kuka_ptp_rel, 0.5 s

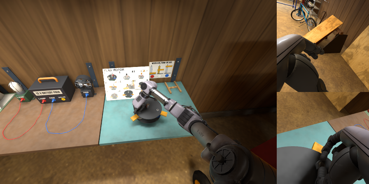R joints 21 46 71 77 -88 -76, 473 -513 126, -1 -1 -100, 44 90 -1, 4, tips 15 32 108, 22 58 109, 5 44 67, -11 40 60, -27 38 54. L joints 46 6 103 -55 -106 98, 539 460 522, 71 41 -57, 50 -87 0, 96, tips 15 12 123, 26 -105 124, 5 -106 125, -16 -106 122, -40 -102 103. Torso joints 577. Base. Head -58 45. Camera 203 -69 853, 37 -60 -71, -85 -53 0

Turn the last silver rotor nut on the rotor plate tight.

R: PTP_REL {A1 -22.17, A2 2.91, A3 24.27, A4 -30.38, A5 29.96, A6 73.01}
R: GRIP(0.0)
R: SET_middle({middle_x 0.0, middle_y 0.6, middle_z -2.9})
R: SET_ring({ring_x -0.1, ring_y 0.9, ring_z -1.9})
R: SET_little({little_x -0.1, little_y 1.2, little_z -2.6})
L: PTP_REL {A1 0.10, A2 0.11, A3 -0.10, A4 0.08, A5 0.03, A6 0.01}
